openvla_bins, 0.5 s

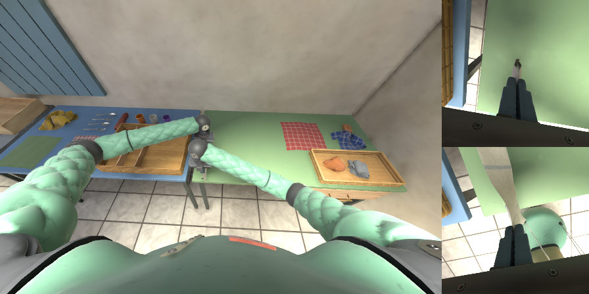R -103 135 833, 1 61 79, 100 3 -3, 2. L -96 0 936, 0 61 79, 100 4 -4, 2. Base. Head 0 52. Camera 1668, 0 -61 -79

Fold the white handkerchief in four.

117 138 129 129 125 128 0 117 138 130 128 125 128 0 128 128 128 128 128
